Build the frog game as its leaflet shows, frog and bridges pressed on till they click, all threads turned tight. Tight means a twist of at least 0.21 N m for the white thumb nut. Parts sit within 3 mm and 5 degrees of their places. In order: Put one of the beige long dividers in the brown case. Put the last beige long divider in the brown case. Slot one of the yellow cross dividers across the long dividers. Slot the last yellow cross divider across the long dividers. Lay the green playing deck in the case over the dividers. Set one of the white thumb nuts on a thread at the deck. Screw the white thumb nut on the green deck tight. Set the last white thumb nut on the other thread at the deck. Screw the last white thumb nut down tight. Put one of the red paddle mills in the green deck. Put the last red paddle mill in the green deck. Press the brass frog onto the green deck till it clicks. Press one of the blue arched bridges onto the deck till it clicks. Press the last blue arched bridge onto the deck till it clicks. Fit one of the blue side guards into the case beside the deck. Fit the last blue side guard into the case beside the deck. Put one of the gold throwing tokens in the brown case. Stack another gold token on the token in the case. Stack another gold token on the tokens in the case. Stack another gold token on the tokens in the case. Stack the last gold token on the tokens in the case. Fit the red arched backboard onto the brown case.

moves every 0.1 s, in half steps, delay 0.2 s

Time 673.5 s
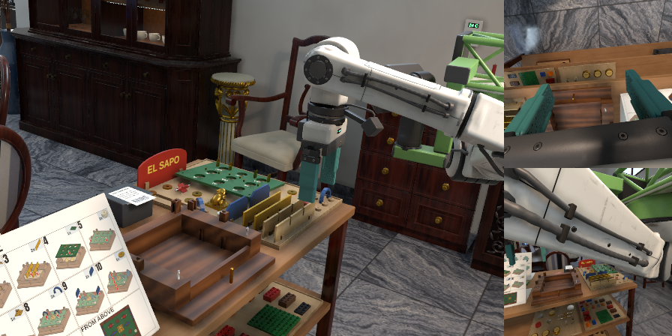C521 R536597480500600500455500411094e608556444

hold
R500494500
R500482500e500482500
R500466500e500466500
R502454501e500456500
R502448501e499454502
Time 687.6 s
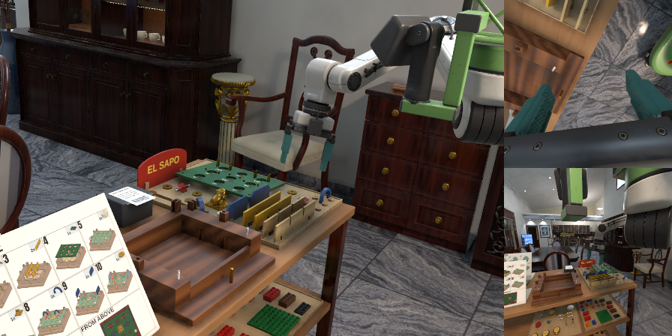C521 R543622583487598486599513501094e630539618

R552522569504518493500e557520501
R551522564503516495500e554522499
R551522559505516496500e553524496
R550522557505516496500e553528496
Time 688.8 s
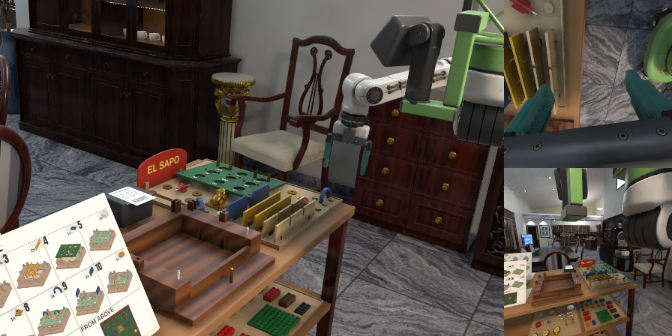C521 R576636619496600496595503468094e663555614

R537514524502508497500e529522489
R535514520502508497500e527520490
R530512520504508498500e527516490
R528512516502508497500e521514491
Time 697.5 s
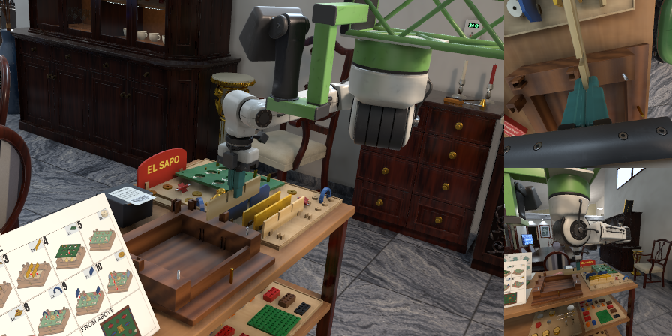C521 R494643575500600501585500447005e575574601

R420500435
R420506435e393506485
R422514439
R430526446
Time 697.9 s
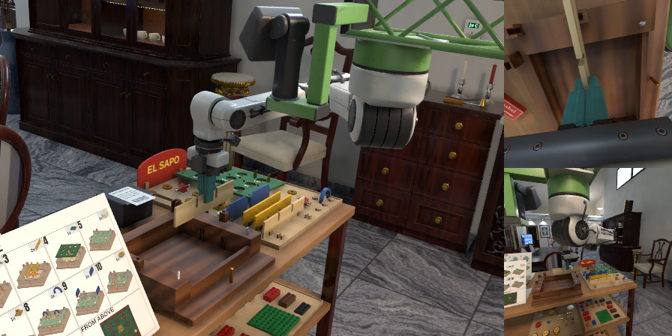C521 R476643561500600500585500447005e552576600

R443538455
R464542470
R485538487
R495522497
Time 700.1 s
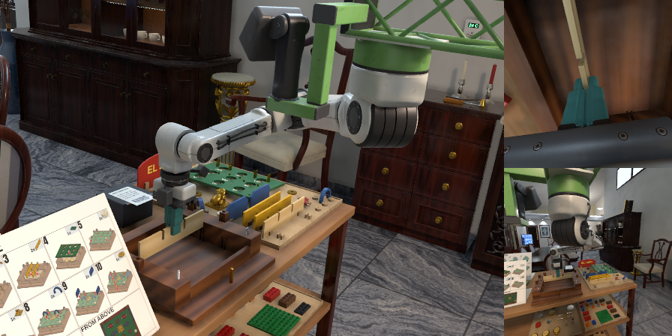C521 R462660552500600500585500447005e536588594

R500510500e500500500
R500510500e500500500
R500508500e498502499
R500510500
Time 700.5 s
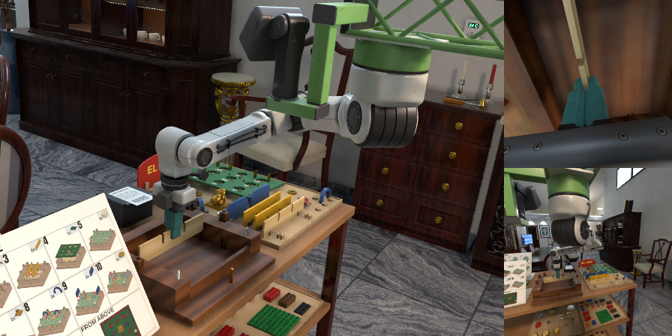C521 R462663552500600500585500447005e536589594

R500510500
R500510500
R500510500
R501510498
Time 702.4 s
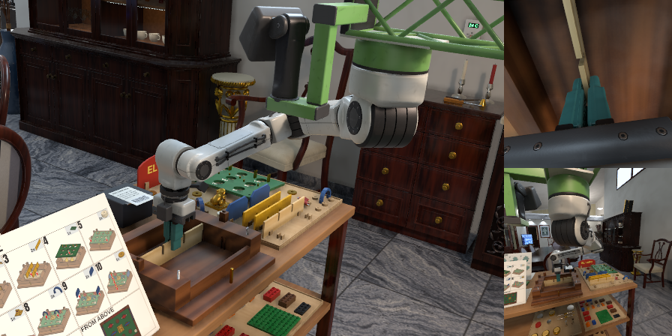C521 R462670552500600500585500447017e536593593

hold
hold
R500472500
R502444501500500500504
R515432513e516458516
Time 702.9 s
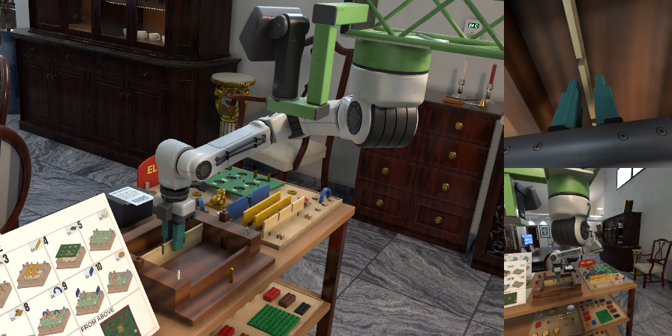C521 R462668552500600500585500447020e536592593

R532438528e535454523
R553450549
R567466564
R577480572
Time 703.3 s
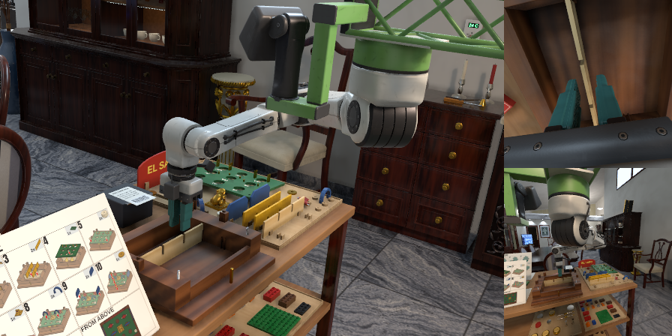C521 R469655558499600501585501447024e544583598

R578490573
R578496573e600480511
R580498574e601478505
R580500574e598480498
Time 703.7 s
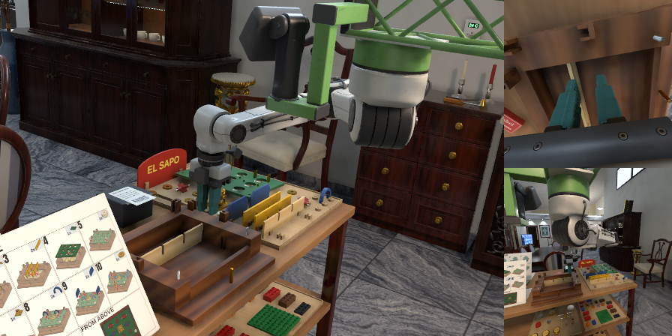C521 R486652573499600500585501447024e566579601

R580502574
R578502573
R578500573
R580502574
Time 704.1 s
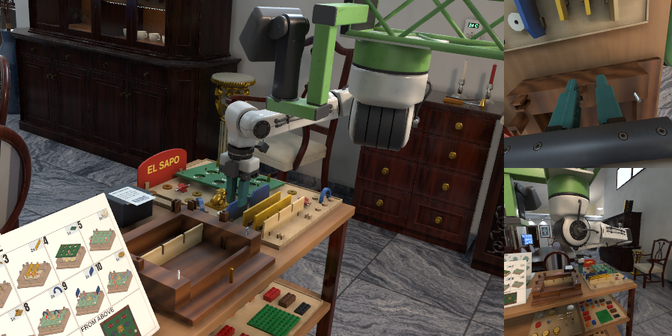C521 R504652589499600500585501447024e588575599

R580506574
R577512574e564488477
R577516572e557486477
R571528566
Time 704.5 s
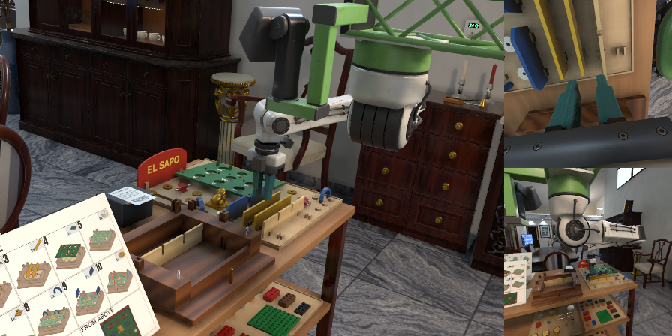C521 R521654604500600500585500447024e604573594

R560538555
R537540535
R520538518
R506524506
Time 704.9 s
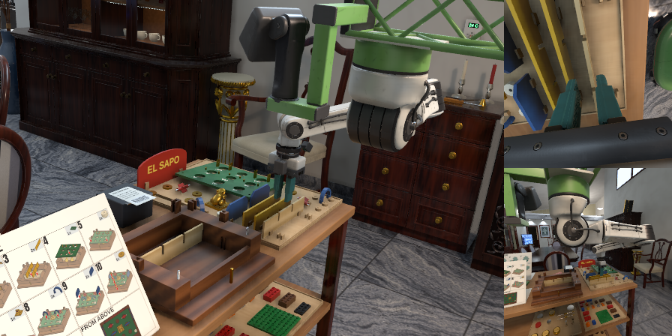C521 R534661615500600500585500447024e612575590

hold
hold
R500520500
R502540501
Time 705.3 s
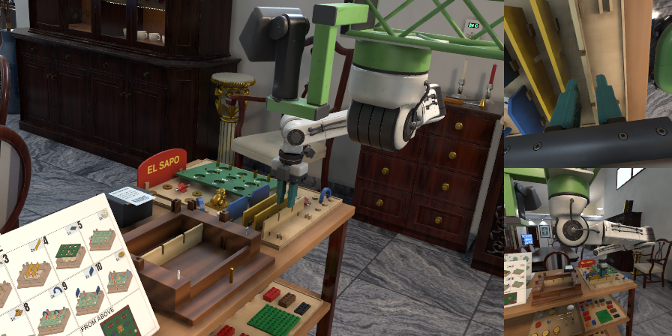C521 R535664616500600500585500447024e612577590

R502542501498500499500
R500530500
R499516497
hold
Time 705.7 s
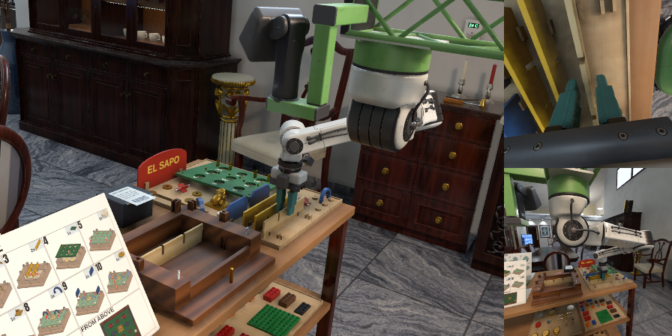C521 R535672616500600499585499447024e611582590

hold
R500500500500500500476
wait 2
R500498500
hold
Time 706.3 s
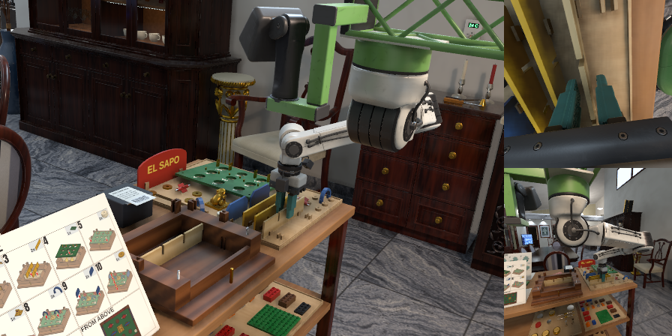C521 R535673616500600499585499447020e611583590

hold
hold
hold
hold
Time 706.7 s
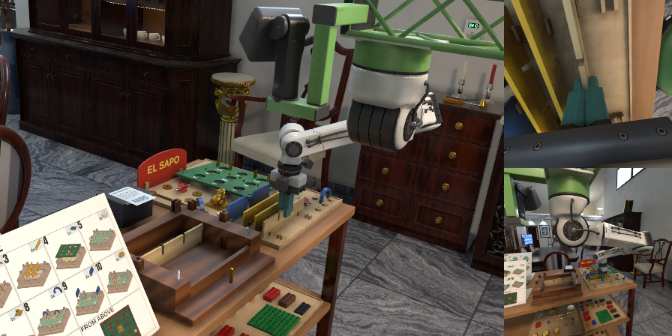C521 R535673616500600499585499447005e611583590

hold
R500472500
R498444499
R493428489e508452502
R481426473e496452507
R463436451500500500500e488464509
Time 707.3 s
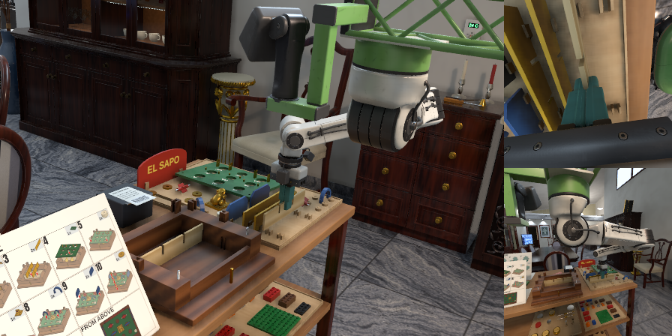C521 R535663615500600500585500447005e612577590

R449450432e473476515
R441464422
R440474420
R438482416
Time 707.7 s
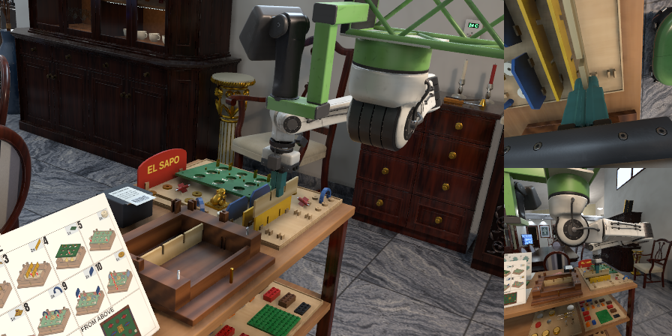C521 R524651602500600500585500447005e607571593

R439488414
R438492416e430508522
R437492418
R436494415
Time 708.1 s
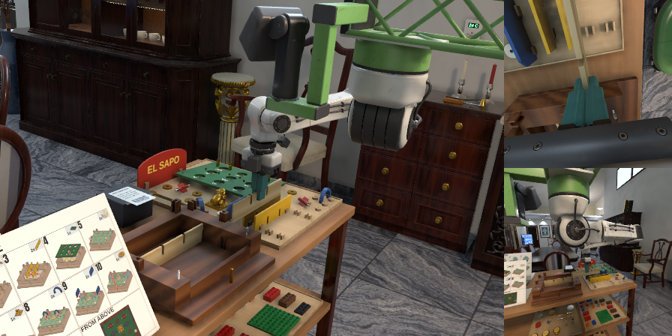C521 R510648585500600500584500447005e594572598

R438496416
R439496414
R438496416e401516503
R436498415e395512498
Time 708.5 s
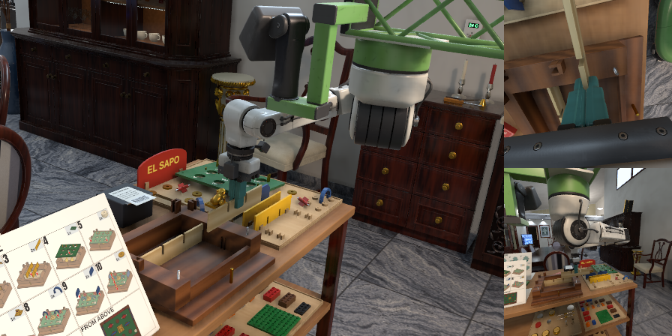C521 R496647567500600500585500447005e574576601

R438502416e395514490
R443510423
R451520433
R467528453
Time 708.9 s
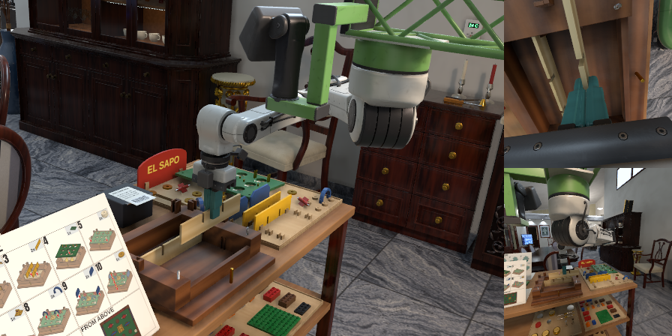C521 R482648549500600500585500447005e551580600

R481530473
R492520491
hold
hold
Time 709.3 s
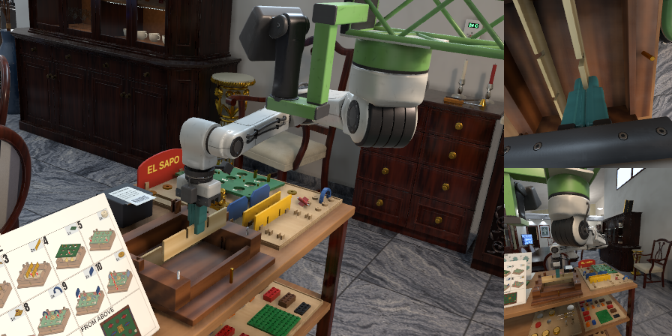C521 R477654542500600500585500447005e543585597

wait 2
R500504500
R500508500
R500510500
R499510502
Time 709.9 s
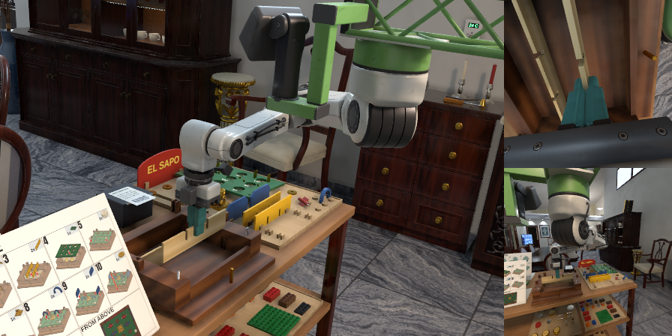C521 R477655542500600500585500447005e543586597

R500510500
R502510501
R502510501
R500512500
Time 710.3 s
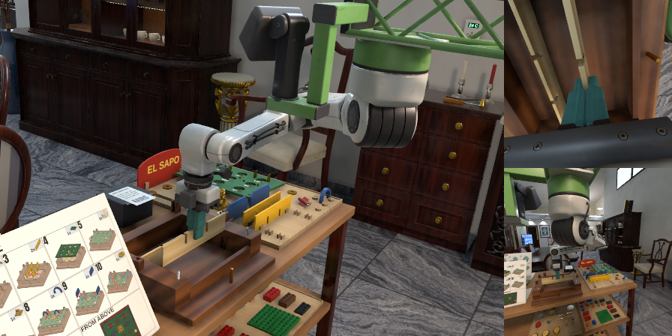C521 R477657542500600500585500447005e543587597

R498512499
R500510500
R503510499
R501510498
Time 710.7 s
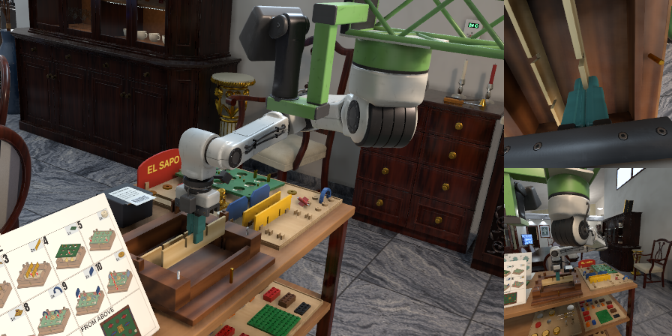C521 R477660543500600500585500447005e543589596

R500510500
R500510500
R500510500
R500510500
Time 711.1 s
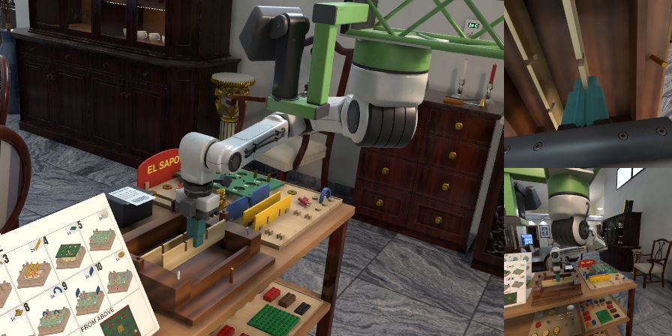C521 R477662543500600500585500447005e543590596

R500510500
R500510500
R500512500
R500512500
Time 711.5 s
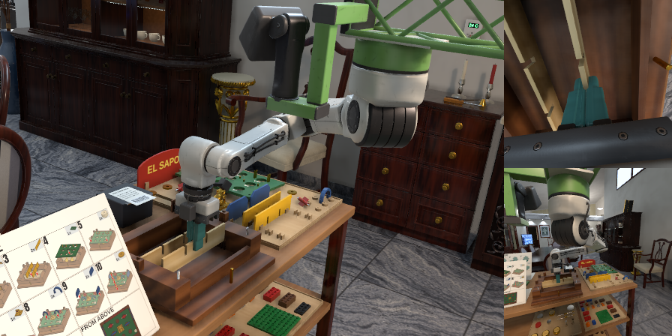C521 R477665543500600500585500447005e543592596

R500510500
R500510500e498502499
R500510500e498502499
R500510500e500502500
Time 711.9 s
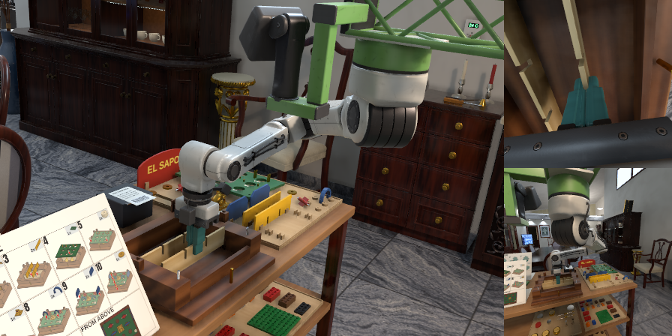C521 R477667543500600500585500447005e543593595

R500510500
R500510500
hold
hold
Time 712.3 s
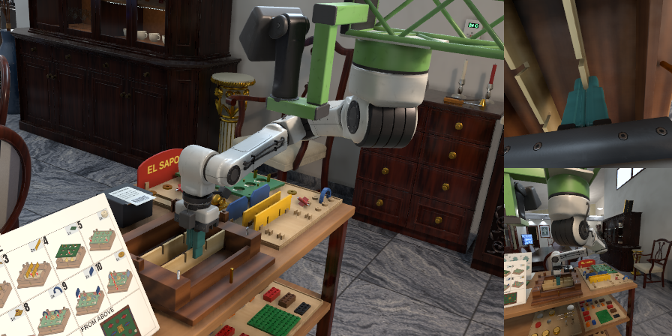C521 R477670543500600500585500447005e543594595

hold
R500500500500500500515
hold
hold
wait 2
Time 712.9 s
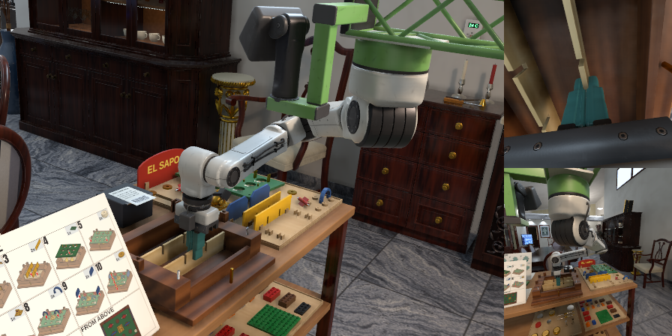C521 R477670543500600500584500446012e543594595

hold
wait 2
R501476498
R500454500
R500438500
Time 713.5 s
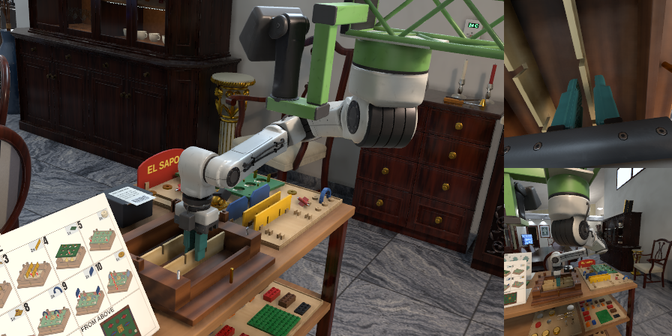C521 R477670543500600500584500447020e543593595

R502434501
R500440500
R500454500
R500474500
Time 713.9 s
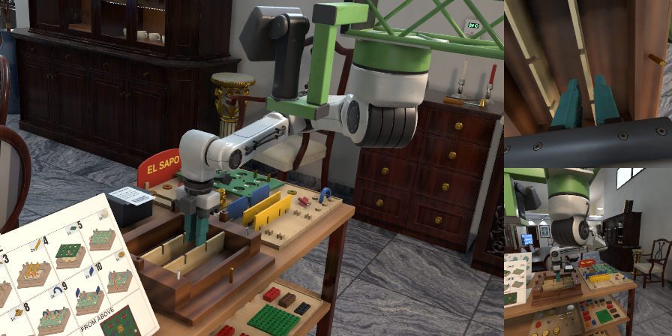C521 R477656543500600500584500446020e543586597

hold
hold
hold
B501499500
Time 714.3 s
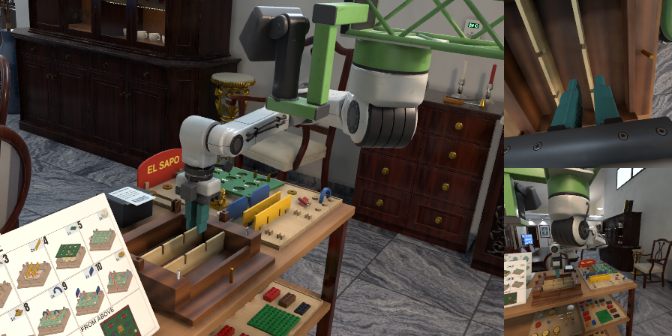C521 R477652543500600500584500446020e543584597

B501493500
B500484500
B500475500
B500467500
B500461500
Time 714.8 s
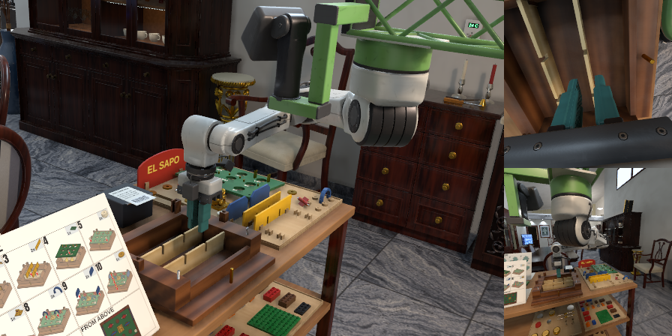C521 R480652547500600500584500447020e546584603

B500455500
B500449500
B500445500
B500442500
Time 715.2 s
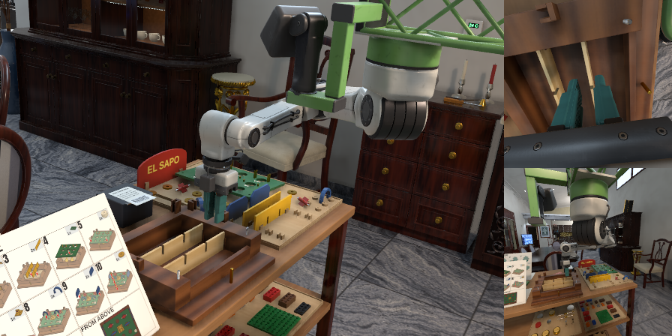C521 R489652563500600500584500447020e557584620

B500441500
B500441500
B500443500
B500446500
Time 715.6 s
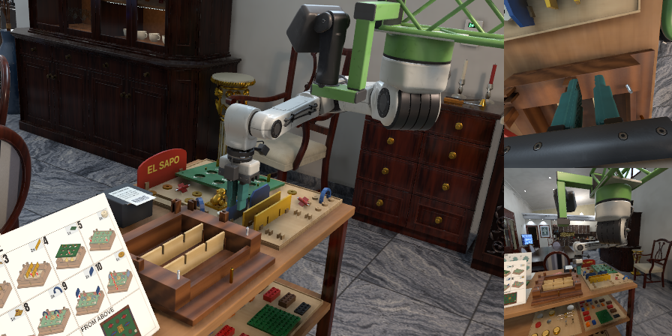C521 R503652585500600500584500446020e571584642

B500450499
B500455499
B500461500
B501468500
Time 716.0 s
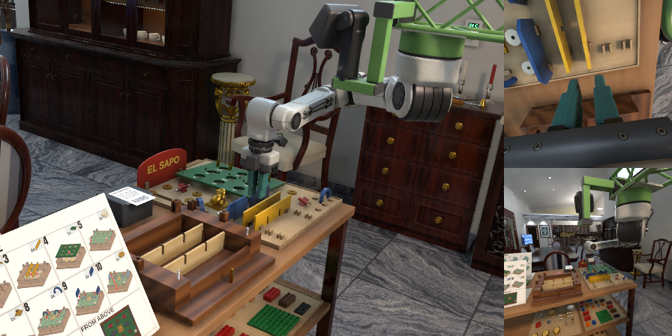C521 R516652605500600500584500446020e583584661

B501476500
B500485500
B500493500
hold
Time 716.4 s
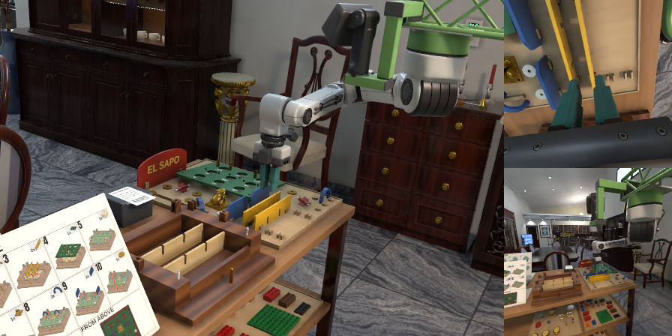C521 R522652615500600499584500446020e589584670

hold
hold
R505516507500500500504
R513532514
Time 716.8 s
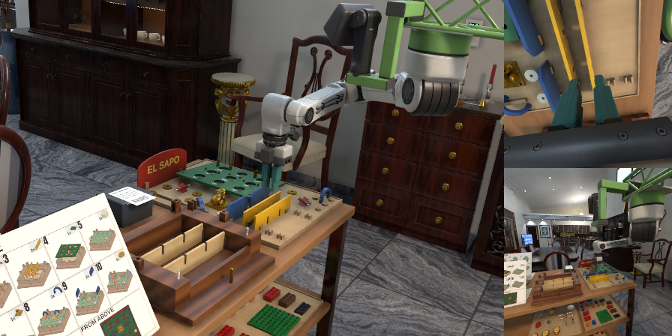C521 R523652616500600500584500446020e589584671

R515542518
R514542520
R513538517
R512528511
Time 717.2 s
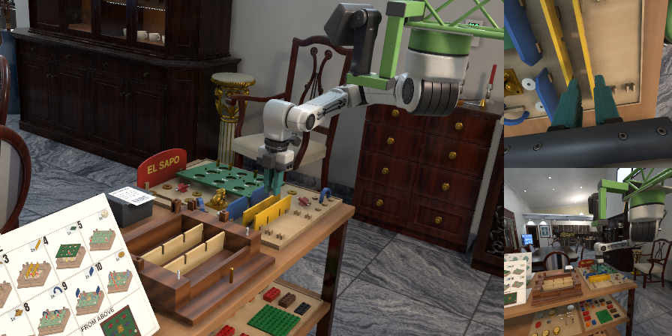C521 R525659619500600499584500446023e594589671

R506514506
hold
hold
hold
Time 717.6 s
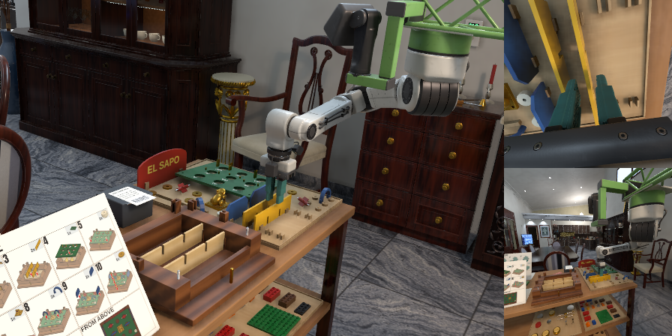C521 R527664621500600500584500446024e596591671

hold
R502498501
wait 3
R500520500
R500540500502498501500
